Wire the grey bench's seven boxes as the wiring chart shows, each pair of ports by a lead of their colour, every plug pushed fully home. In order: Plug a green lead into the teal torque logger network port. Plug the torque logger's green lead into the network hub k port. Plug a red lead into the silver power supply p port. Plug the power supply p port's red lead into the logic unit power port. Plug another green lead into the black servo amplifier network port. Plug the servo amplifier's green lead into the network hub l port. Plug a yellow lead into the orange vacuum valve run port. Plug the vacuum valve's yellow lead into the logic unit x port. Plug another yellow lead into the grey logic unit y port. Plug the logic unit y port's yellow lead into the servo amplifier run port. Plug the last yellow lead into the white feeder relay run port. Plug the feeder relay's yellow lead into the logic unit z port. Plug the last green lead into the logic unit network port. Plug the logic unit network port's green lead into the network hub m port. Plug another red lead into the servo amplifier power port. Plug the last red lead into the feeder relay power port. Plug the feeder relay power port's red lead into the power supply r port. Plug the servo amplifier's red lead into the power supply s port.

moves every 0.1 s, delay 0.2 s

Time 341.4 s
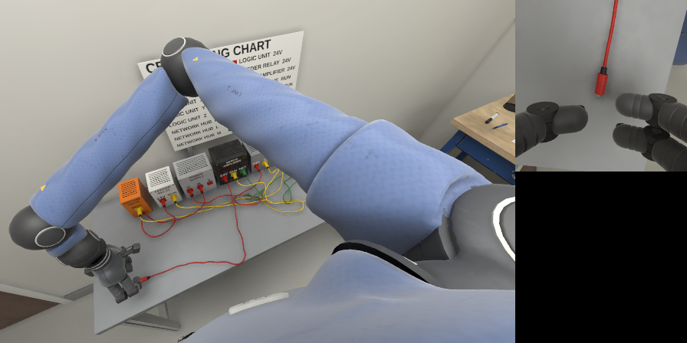C551 R399685296499600500548500412022t500477659i515522660m485522660e463557372 E474552

R508526503e507517503
R504519501500502500500
R501514500
R500511499
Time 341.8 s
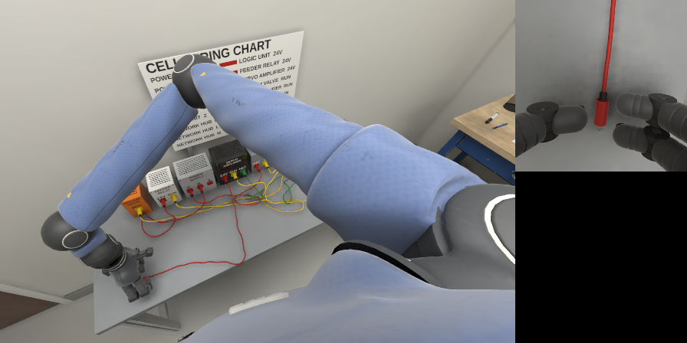C551 R403698298500600499542500409022t500477659i515522660m485522660e466566373 E474552

R500508499
R500506499
hold
hold
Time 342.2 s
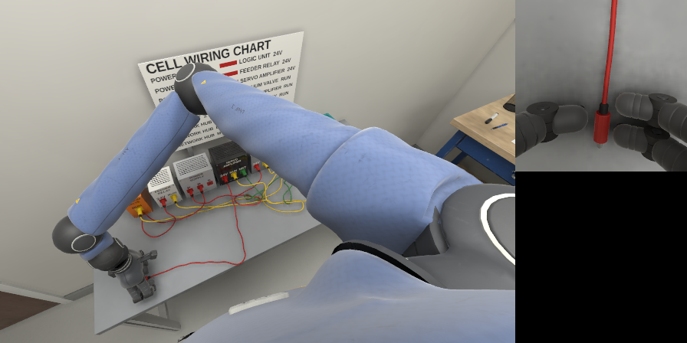C551 R403703299500600499541500409022t500477659i515522660m485522660e466570372 E474552

R501499499
R502496499t500505501i500496501m500496501
Rt500506500i500495500
R501497499i500495500m500495500
Rt500504500i500495500m500494500
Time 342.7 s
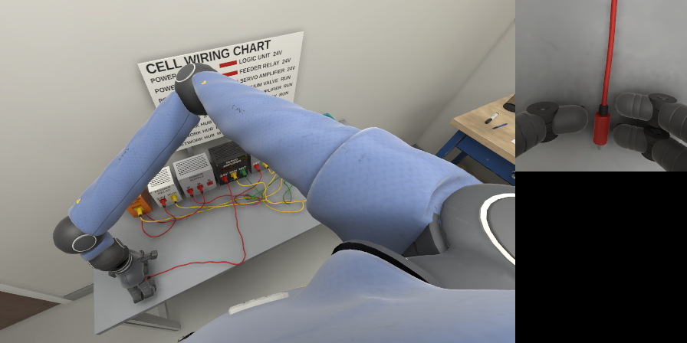C551 R404703299500600500541500409021t500478659i515521660m485521660e466570372 E474552

Ri500495500m500495500
Rt500503500i500495500m500495500
Rt500499500i500495500m500499500
Ri500495500
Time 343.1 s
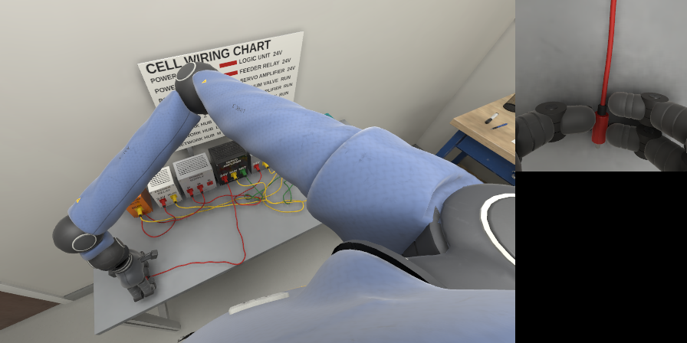C551 R404702299500600500541500409008t500484659i515514660m485515660e466570373 E474552

Ri500495500
Ri500494500
Ri500494499
Rt500503499i500498499m500498499
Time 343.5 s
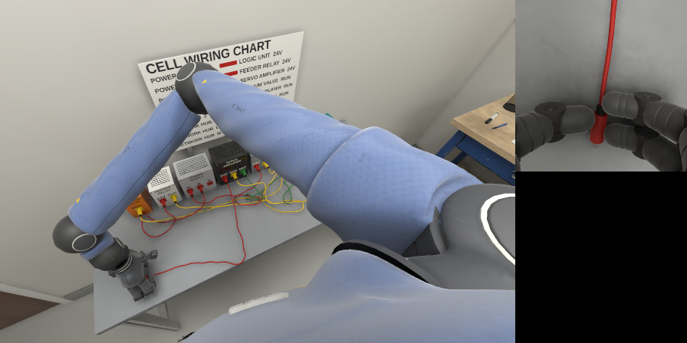C551 R404702299500600500541500409006t500483659i515509661m485514661e466570373 E474552

Rt500505498i500498498m500496499
hold
hold
Rt500504498i500497498m500497498
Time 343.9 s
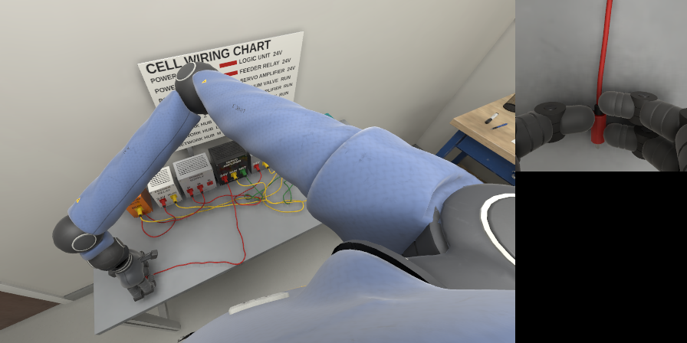C551 R404702299500600500541500409005t500483659i515507661m485513660e466570373 E474552

hold
hold
hold
hold
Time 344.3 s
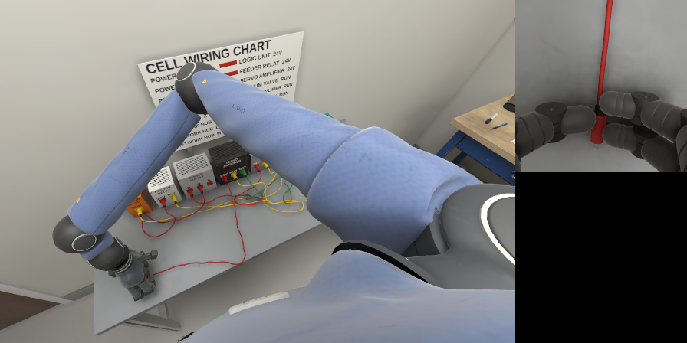C551 R404702299500600500541500409004t500484659i515508661m485512660e466570373 E474552

R500498499
R500490499
R500482499
R499477499
R499477499
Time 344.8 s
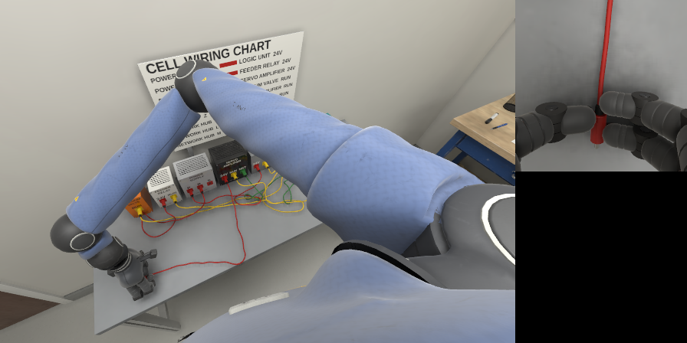C551 R404700299500600500541500409004t500484659i515508661m485512660e467569373 E474552

R500485500
hold
hold
hold
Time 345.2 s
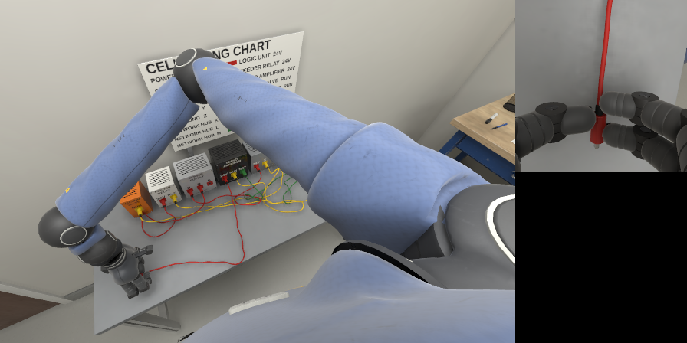C551 R404692299499600500541500409004t500484659i515508661m485512660e467563374 E474552

R500499498
hold
R499499498
hold
hold
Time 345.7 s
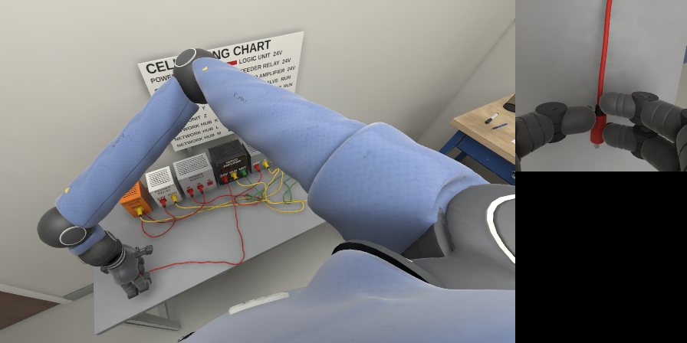C551 R404692299500600500541500409004t500484659i515508661m485512660e467563374 E474552

hold
R507492508500503500500
R514484519499507500500e523486518
R521478528498511500500
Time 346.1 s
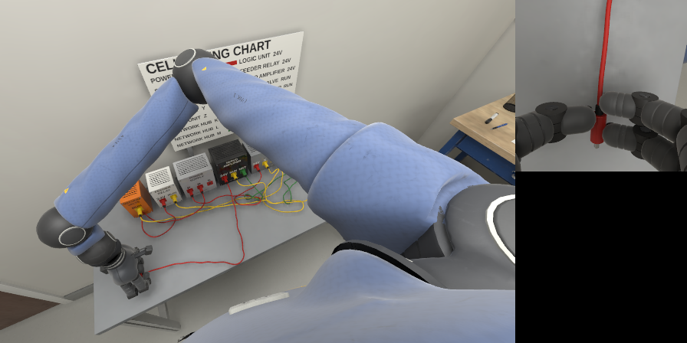C551 R404692299500600499540500408004t500484659i515508661m485512660e467563374 E474552

R526477535498515499500
R529482540498520499500
R529488541497525499500
R530494542497529499500
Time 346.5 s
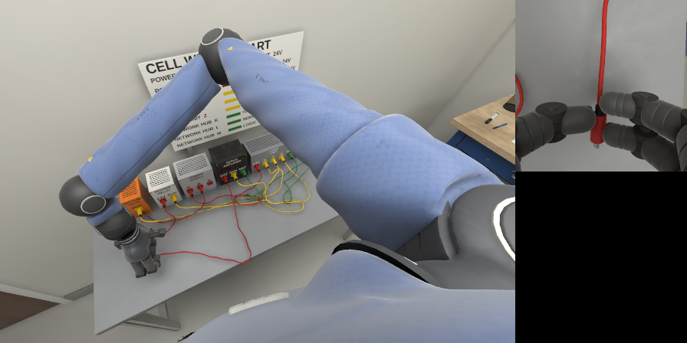C551 R414683313499600497521497402004t500484659i515508661m485512660e481556384 E474552

R531498542497531499500e562504523
R530499542497532499500e563503520
R530499543498532500500e563505516
R531499543498532500500e567505514
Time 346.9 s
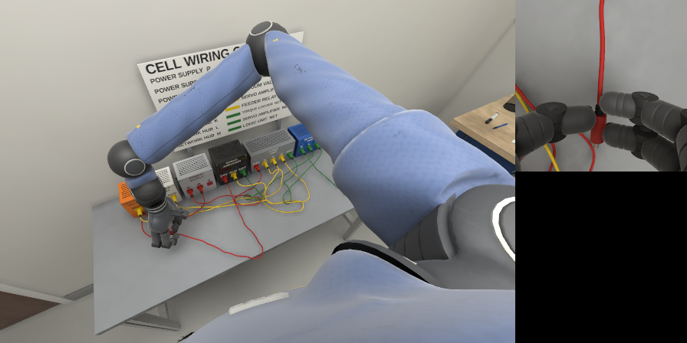C551 R428681332498600493476492403004t500484659i515508661m485512660e507557395 E474552

R530499541498531501500e565504510
R527502538499526501500e558506506
R524504534499521501500e551506503
R523505531499519501500e547505501
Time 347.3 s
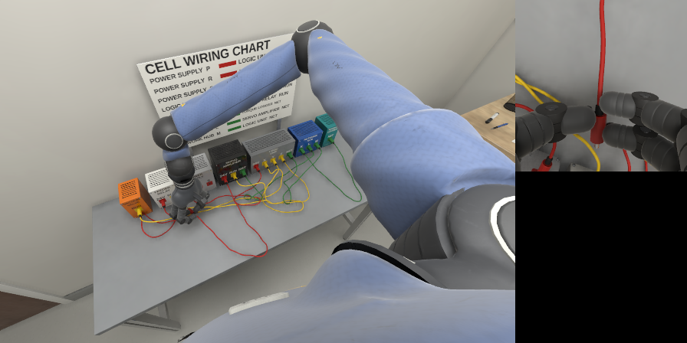C551 R441681351492599492434488426004t500484659i515508661m485512660e535558401 E474552

R523506530499518501500e545507499
R521507530499516501500e541506498
R517509528500512502500e534506497
R508512522500507501500
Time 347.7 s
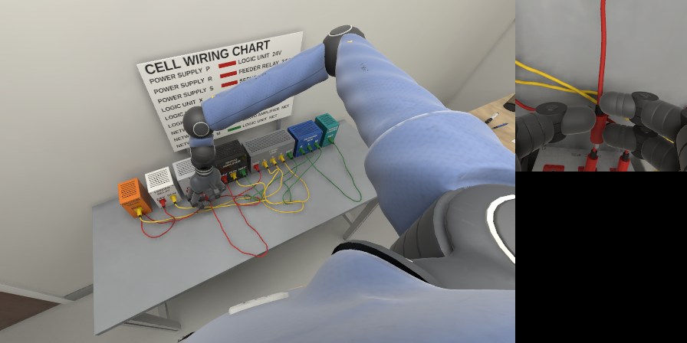C551 R451684365488599492415486449004t500484659i515508661m485512660e556561401 E474552

R500513516
R496511512
R496508508
R497503503
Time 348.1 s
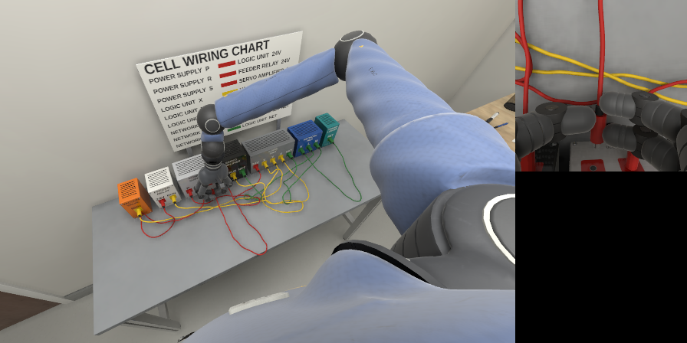C551 R454690375486599492411484457004t500484659i515508661m485512660e564564400 E474552

hold
hold
hold
hold
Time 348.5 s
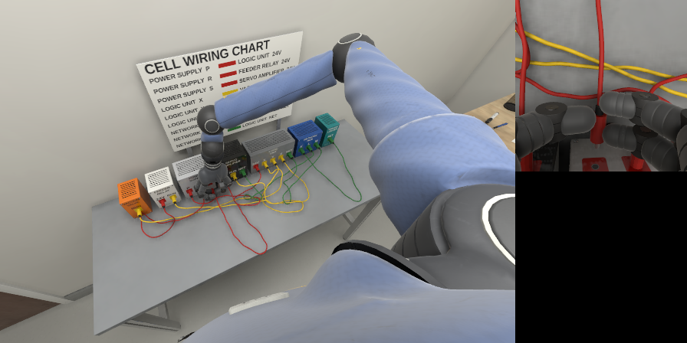C551 R454691377486599493411484456004t500484659i515508661m485512660e563565400 E474552

R500499499500501500500
R499499501
R496499504501500501500
R494500507502499501500
R495500508502499501500
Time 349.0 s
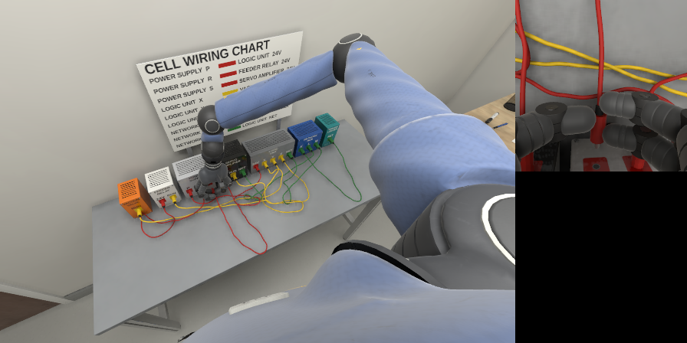C551 R454692377486599493411484457004t500484659i515508661m485512660e563565400 E474552

R496499507502500501500
R497499505
R497499503
R497500502
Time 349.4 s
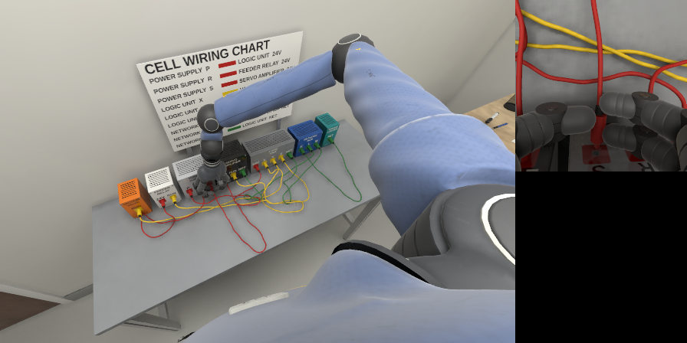C551 R451692381485599495412484456004t500484659i515508661m485512660e563565400 E474552

R498500502
R498499502
Rt500505498i500495497m500496499
R499498501m500497499
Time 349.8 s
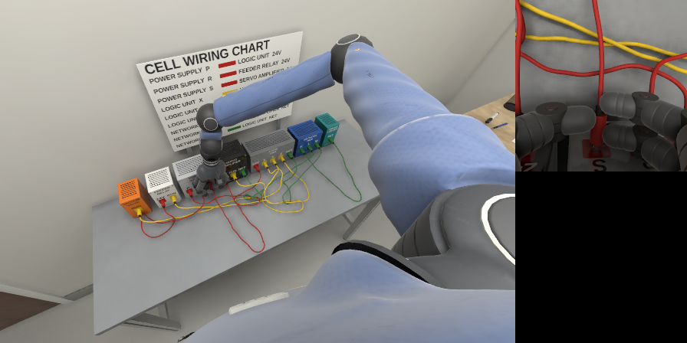C551 R451692383485599495412484456004t500484659i515508661m485512660e562566400 E474552

Rm500496499
Rt500506497m500496498
Ri500494497
Rt500507497m500495498
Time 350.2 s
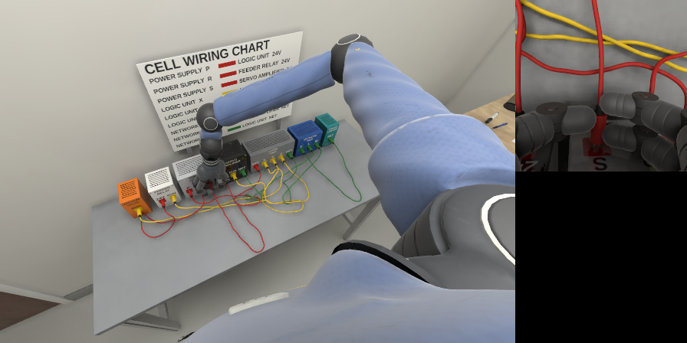C551 R451692383484599495412484456004t500484659i515508661m485512660e562566400 E474552

Ri500493496
R498499502t500508496m500494497
R497498505i500492495e497498500
R495498507t500509495m500493497e497495501
R494498509501500500500e498497501
R495498507
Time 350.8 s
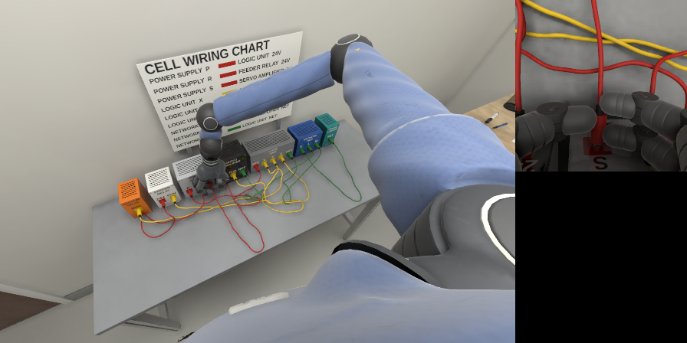C551 R450692384485599495412484456003t500484659i515508661m485512660e562566400 E474552

Rt500510494i500491494m500492496
hold
hold
R498499502t500512493i500490494m500491495
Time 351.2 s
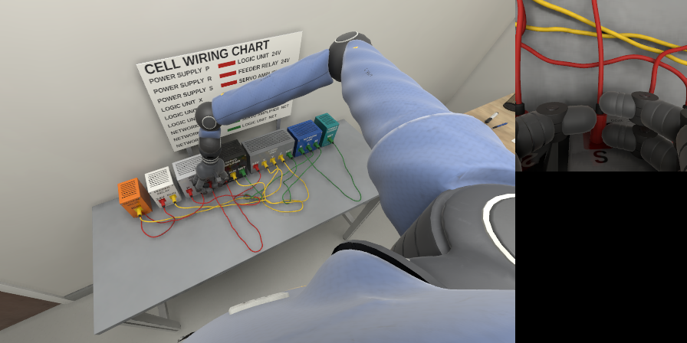C551 R449692385485599496412484456003t500484659i515508661m485512660e560565401 E474552

R500499499
R500499498t500508495i500495496m500495497
Rt500501498i500504498m500501499
Rt500497500i500510499m500506500
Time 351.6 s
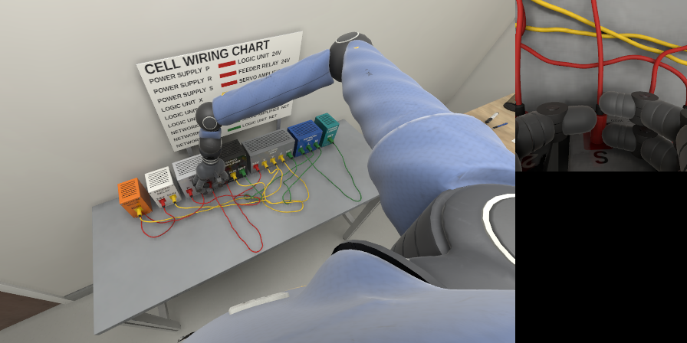C551 R450692385484599496412484456003t500484659i515508661m485512660e561565400 E474552

Rt500496500i500510499
Rt500496501i500507501m500506501
Rm500502501
Rt500499500
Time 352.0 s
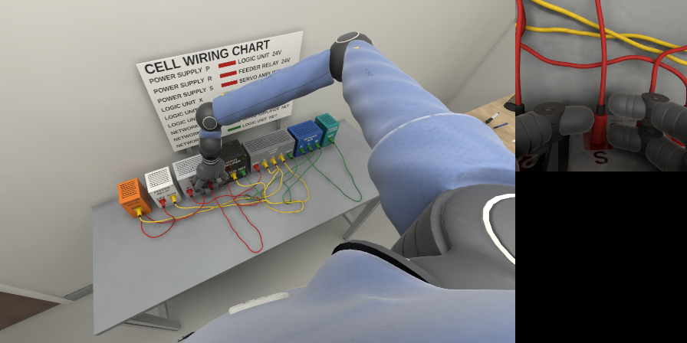C551 R450692384485599496412484456013t500482658i515517659m485517660e561565400 E474552

hold
R500496498
R501491497m500500499
R501484496
R501477495
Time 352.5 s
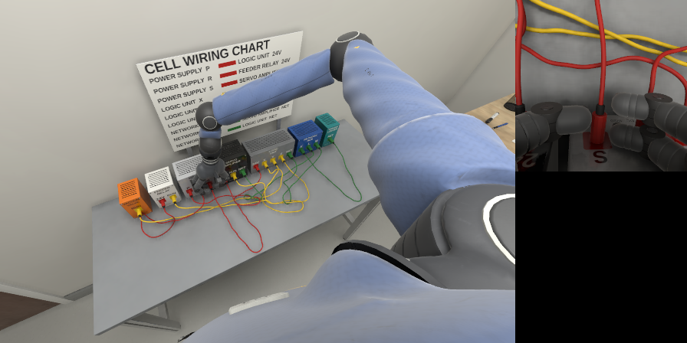C551 R450691384485599496412484456016t500480658i515518660m485518661e562564400 E474552

R500465494
R499454494501500500500t500496500i500504500m500504500e503474501
R499449494t500487501i500513500m500513500e502469501
R499449494501500499500t500483504i500520507m500520508e502470501
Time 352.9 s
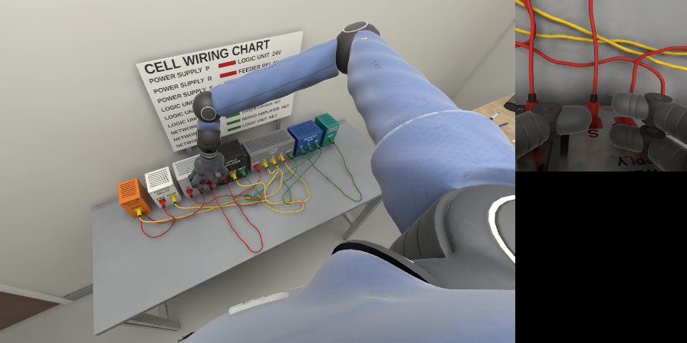C551 R450679382484599497412484456016t500480658i515518660m485518660e564559400 E474552

R500450494501501499500t500482512i500524517m500524517
R499449495501501499500t500475516i500521514m500520514
R499450494501500499500t500480513m500512508e500468498
R499449494502500499500i500510503m500510503
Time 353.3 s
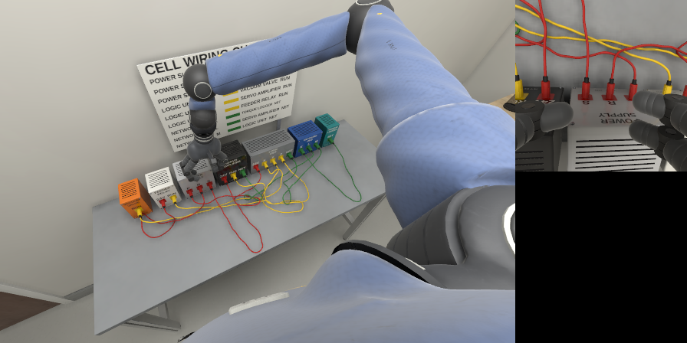C551 R451657380484599499411485456060t500460667i515542673m485542672e565546401 E474552

R498449493m500507502
R498450491502501499500
R498457482505502499500e493470497
R497466472507503499500e481468496
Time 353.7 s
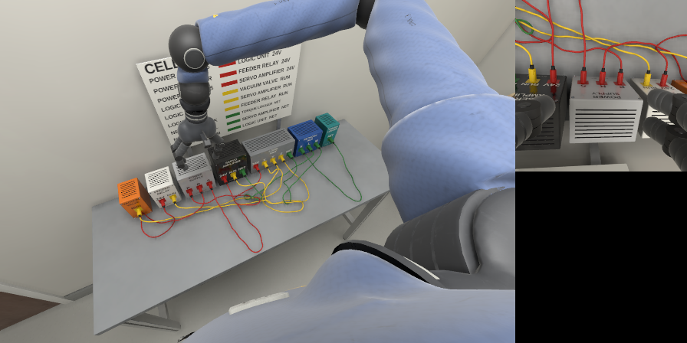C551 R450634378484599502411487456089t500443677i515555678m485554678e566531400 E474552

R496480467509503499500e471461494
R495492464510503499500e460452490
R496499464510504498500e451448486
R497504466509503498500e446451481
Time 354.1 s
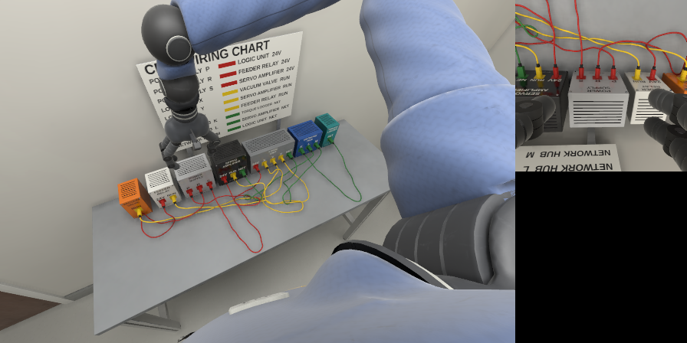C551 R449622366485598515409492459089t500443677i515555678m485555678e557516398 E474552

R498509472507502499500e451462481
R500512480505501499500e461475485
R501508490503500499500e478489492
Re496499499
